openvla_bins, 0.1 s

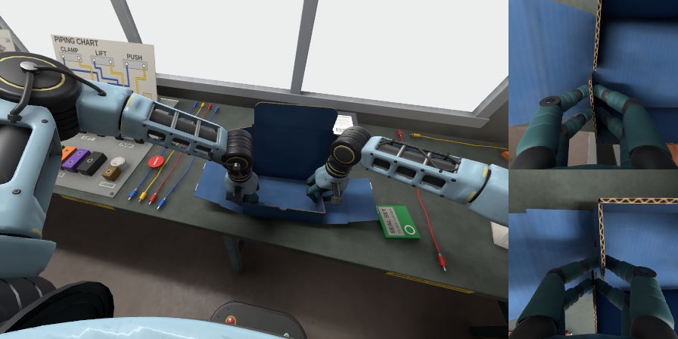R 203 78 627, -4 59 81, -99 -13 5, 0, tips 18 3 124, 19 15 128, -19 7 126, -19 -7 125. L -33 83 611, 1 55 83, 99 11 -8, 0, tips 19 6 130, 19 -9 131, -19 -5 130, -19 11 130. Base. Head 11 52. Camera 578, 0 -62 -78

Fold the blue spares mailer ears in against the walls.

128 128 128 128 128 128 0 128 128 128 128 128 128 128 128 128 128 128 128 128 127 126 128 128 128 15 128 130 128 128 126 128 128 126 128 128 130 128 128 128 128 128 128
